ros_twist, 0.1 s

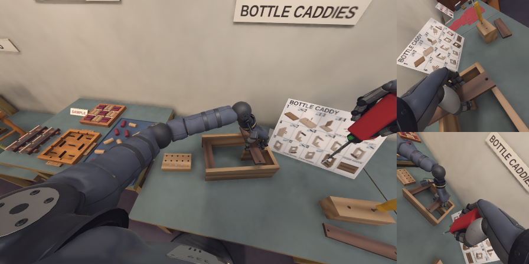R 472 -276 442, -1 0 -100, 80 60 -1, 36, tips 15 21 124, 22 73 126, 4 72 125, -13 70 121, -27 68 109. L 558 -94 150, -8 -1 -100, -40 92 2, 40, tips 15 -19 124, 21 -74 125, 4 -74 125, -13 -74 122, -28 -69 109. Base. Head 20 47. Camera 126 26 651, 64 23 -73, 34 -94 0

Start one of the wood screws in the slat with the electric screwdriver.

right_twist: {linear: {x: 0.006, y: -0.189, z: 0.078}, angular: {x: 0.02, y: 0.00, z: -0.30}}
right_gripper: {position: 0.021}
right_thumb: {thumb_x: 0.000, thumb_y: 0.000, thumb_z: 0.000}
right_index: {index_x: 0.000, index_y: 0.000, index_z: 0.000}
right_middle: {middle_x: 0.000, middle_y: 0.000, middle_z: 0.000}
right_ring: {ring_x: 0.000, ring_y: 0.000, ring_z: 0.000}
right_little: {little_x: 0.000, little_y: 0.000, little_z: 0.000}
left_twist: {linear: {x: 0.003, y: -0.025, z: -0.049}, angular: {x: -0.02, y: 0.01, z: -0.06}}
left_gripper: {position: 0.025}
left_thumb: {thumb_x: 0.000, thumb_y: 0.000, thumb_z: 0.000}
left_index: {index_x: 0.000, index_y: 0.000, index_z: 0.000}
left_middle: {middle_x: 0.000, middle_y: 0.000, middle_z: 0.000}
left_ring: {ring_x: 0.000, ring_y: 0.000, ring_z: 0.000}
left_little: {little_x: 0.000, little_y: 0.000, little_z: 0.000}
cmd_vel: {linear: {x: 0.000, y: 0.000}, angular: {z: 0.00}}
head: {pan: 0.00, tilt: 0.00}
